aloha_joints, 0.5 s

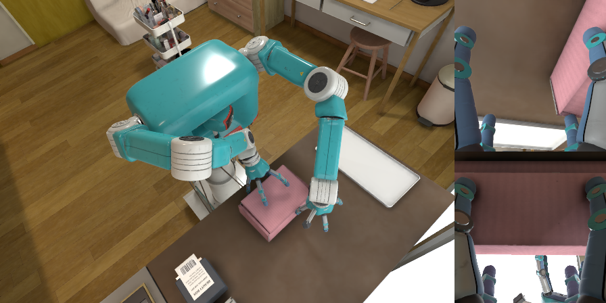R joints 121 12 -108 118 66 -66 92, 362 15 843, 54 1 -84, 57 73 38, 126, tips 0 -73 123, 74 0 123, 0 73 123, -73 0 123. L joints 107 22 -116 66 121 -71 113, 525 99 830, -6 18 -98, -50 -86 -12, 126, tips 0 72 123, 73 0 123, 0 -73 123, -72 0 123. Torso joints 367. Base. Camera 690 -262 1739, -51 25 -82, 61 78 -14
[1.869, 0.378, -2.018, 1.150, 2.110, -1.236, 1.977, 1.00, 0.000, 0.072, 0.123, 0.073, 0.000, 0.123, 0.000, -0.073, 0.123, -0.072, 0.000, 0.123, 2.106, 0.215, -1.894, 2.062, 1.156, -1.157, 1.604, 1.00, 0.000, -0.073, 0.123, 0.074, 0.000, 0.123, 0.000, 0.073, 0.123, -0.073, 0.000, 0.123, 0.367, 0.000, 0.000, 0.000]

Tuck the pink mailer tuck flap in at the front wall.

[1.864, 0.384, -2.025, 1.180, 2.093, -1.194, 1.991, 1.00, 0.000, 0.078, 0.121, 0.073, 0.000, 0.123, 0.000, -0.073, 0.123, -0.054, 0.000, 0.129, 2.112, 0.221, -1.891, 2.050, 1.161, -1.160, 1.595, 0.93, 0.000, -0.068, 0.125, 0.065, 0.000, 0.126, 0.000, 0.072, 0.123, -0.072, 0.000, 0.123, 0.367, 0.000, 0.000, 0.000]
